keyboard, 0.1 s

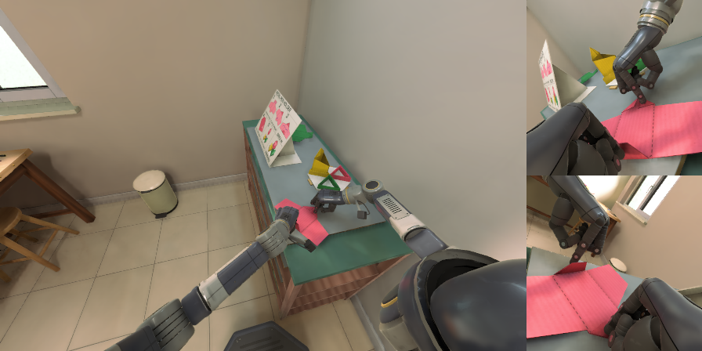R 225 649 449, -31 95 3, -89 -30 34, 0, tips 21 44 80, 17 46 124, 6 43 74, -10 40 66, -22 38 60. L 118 635 380, 21 94 27, -35 32 -88, 0, tips 21 -44 80, 18 -45 124, 6 -43 75, -10 -40 66, -22 -39 59. Base. Camera 674, 0 70 72, 100 0 0

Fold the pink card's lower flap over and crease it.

L> d2 f3 w2
